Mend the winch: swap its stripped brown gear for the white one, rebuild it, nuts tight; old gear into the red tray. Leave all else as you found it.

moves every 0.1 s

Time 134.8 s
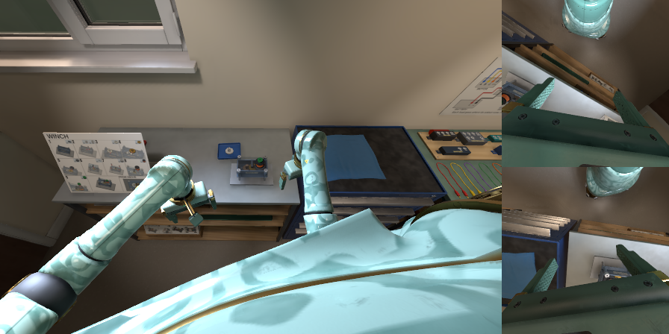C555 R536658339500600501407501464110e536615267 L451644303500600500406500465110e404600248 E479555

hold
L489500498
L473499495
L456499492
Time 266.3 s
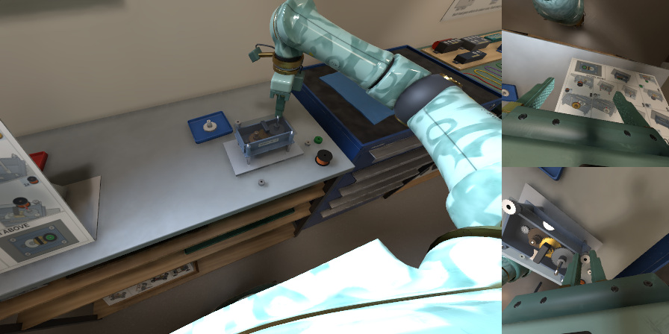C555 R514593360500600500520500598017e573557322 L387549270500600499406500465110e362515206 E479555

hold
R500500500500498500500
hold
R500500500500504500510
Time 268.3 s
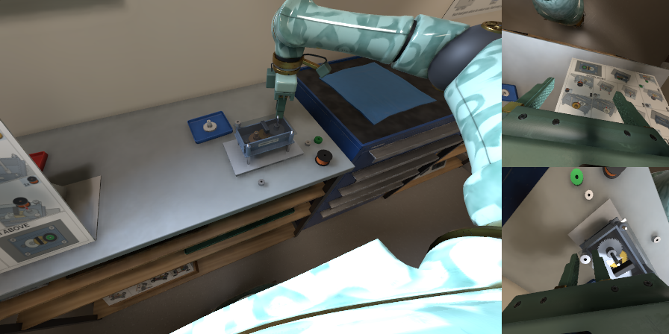C555 R513593359500600500492500400025e576538323 L387549271500600499406500465110e362515206 E479555

R500500500500560500500
R500500500500560500500
R500499499500561500500
R500499499500560500500
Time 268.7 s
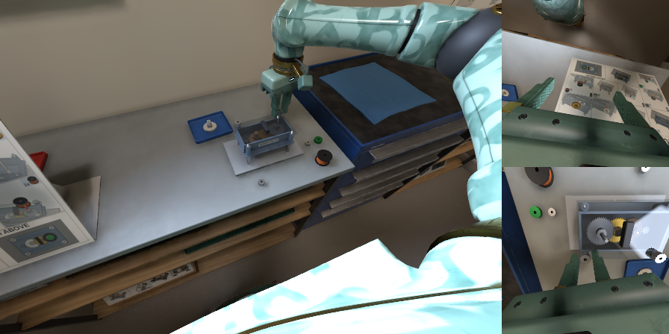C555 R513594359500600500412500453025e576533323 L387549271500600499406500465110e362515206 E479555

R500499500500560500500
R501499500500560501500
R501499499500560501500
R500500499500560500500
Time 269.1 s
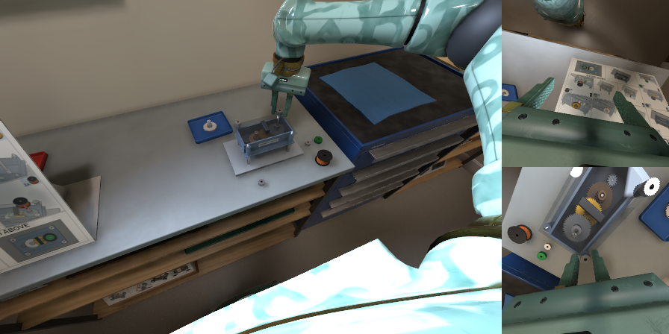C555 R514594359500600500408500540025e575528323 L387549271500600499406500465110e362515206 E479555

R500499500500560500500
R500499500500556500500
R500499499500535500500
R500499499500513500500
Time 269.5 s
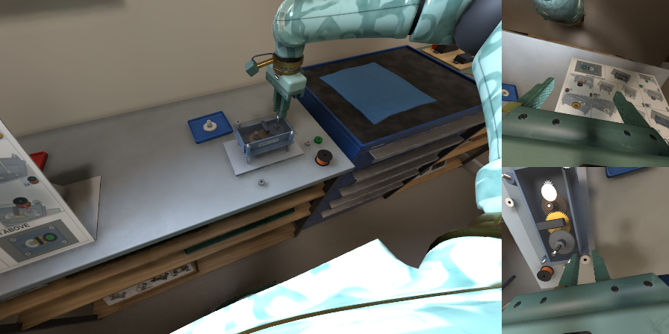C555 R513594359500600500457500590025e574523323 L387549271500600499406500465110e362515206 E479555

hold
R501500500
hold
hold
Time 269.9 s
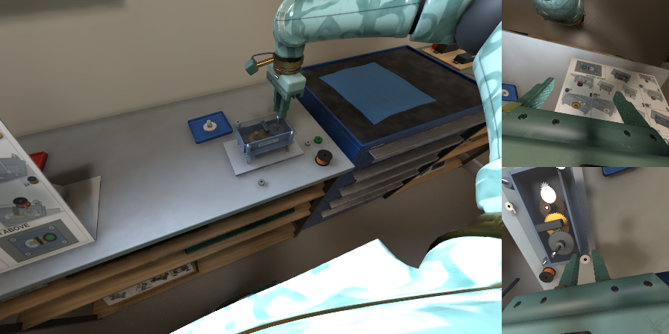C555 R514594359500600500461500592025e574523323 L387549271500600499406500465110e362515206 E479555

R500499499500475500484
R500499499500450500500
R500500499500441500500
R500500499500440500500
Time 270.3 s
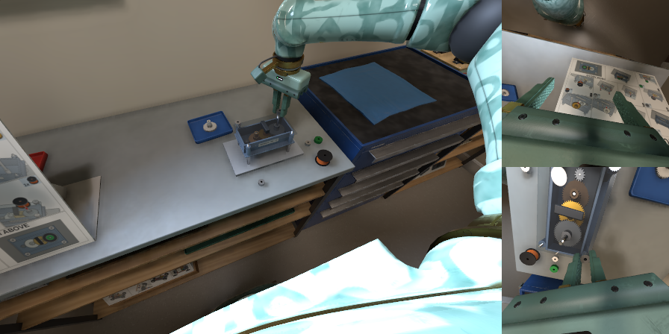C555 R513593359500600500417500556016e575527323 L387549270500600499406500465110e362515205 E479555

R500500499500440500500
R500500499500440500500
R500500499500440500500
R501500499500440500500
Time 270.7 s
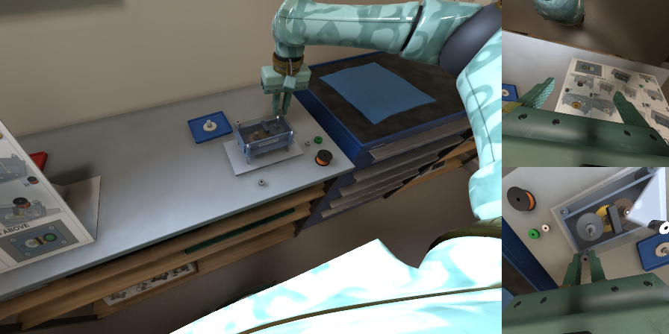C555 R513593359500600500404500470016e576533323 L387549270500600499406500465110e362515206 E479555

R501500499500440500500
R501500499500440500500
R501500499500440500500
R501500499500440500500
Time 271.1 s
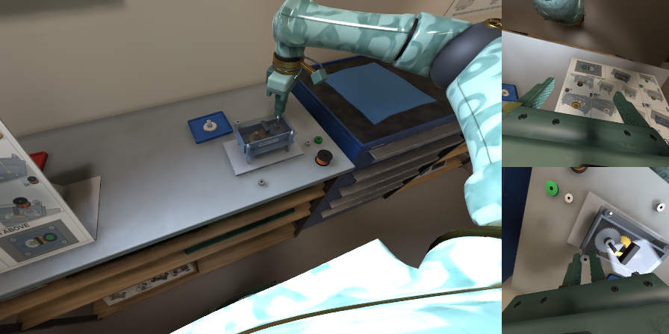C555 R514593359499600500453500412016e577538323 L387549270500600499406500465110e362515206 E479555

R501500499500440500500
R501500500501440500500
R500500500501440500500
R501500500501440499500
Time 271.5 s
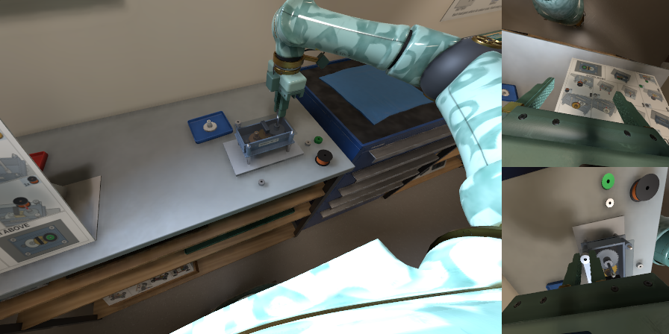C555 R514593360499600500539500408016e576543323 L387549271500600499406500465110e362515206 E479555

R501500500501439500500
R501500500501440500500
R501500500500440500500
R500500500500440500500
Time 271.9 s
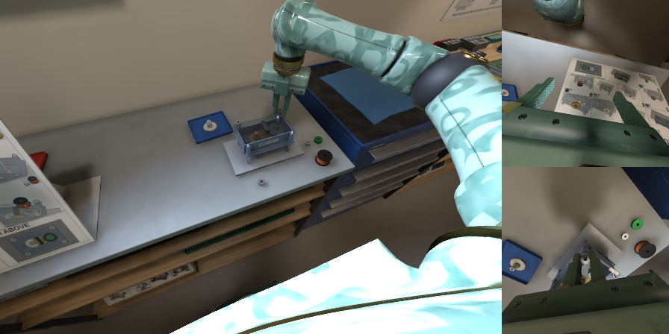C555 R514593360500600500596500472016e575549323 L387549271500600499406500465110e362515206 E479555

R500500500501440500500
R500500500501440500500
R501500500501440500500
R500500499500440500500
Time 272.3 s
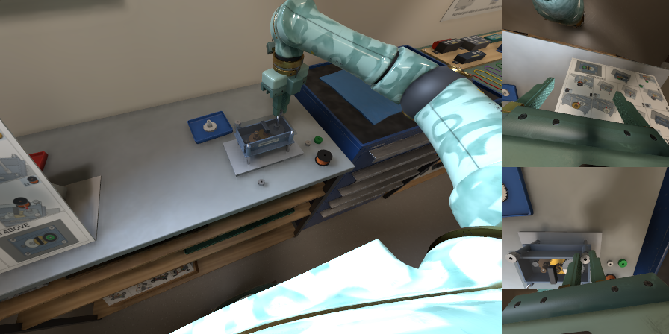C555 R514593360500600500575500566016e574554323 L387549271500600499406500465110e362515206 E479555

R500500499500440500500
R500500499500444500500
R500500500500464500500
hold
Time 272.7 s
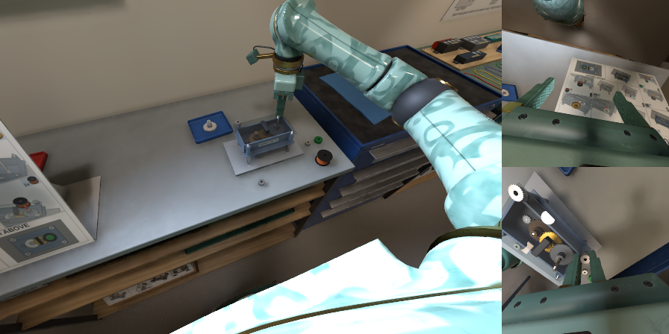C555 R514593360500600500513500599016e572558322 L387549271500600499406500465110e362515206 E479555

R500500500500498500500
hold
R501500499500504500510
R500500499500525500509
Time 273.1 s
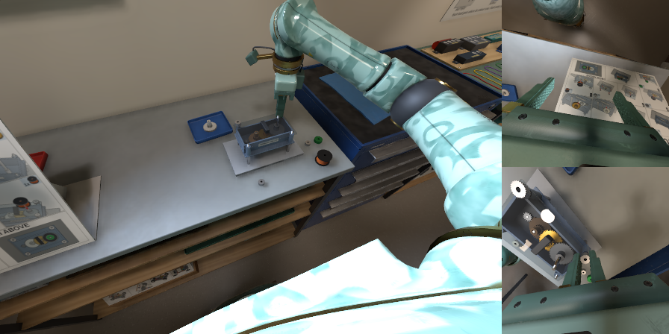C555 R514593360500600500510500599024e572558322 L387549271500600499406500465110e362515206 E479555

R500499499500547500500
R500499500500557500500
R501499500500560500500
R500499500500561501500
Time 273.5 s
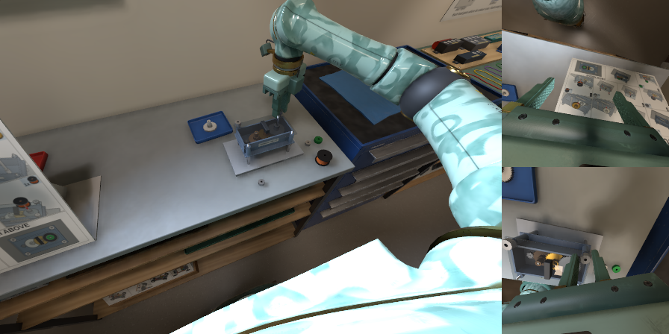C555 R514593360500600500577500564025e574553323 L387549271500600499406500465110e362515206 E479555

R500499499500560501500
R500499499500560500500
R500499499500560500500
R500500500500560500500
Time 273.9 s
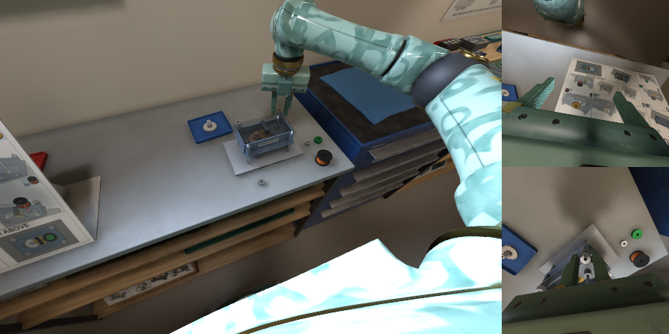C555 R514593359500600500598500480025e576547323 L387549271500600499406500465110e362515206 E479555

R501500500500560500500
R501499500500560500500
R500499499499560501500
R500499499499560501500
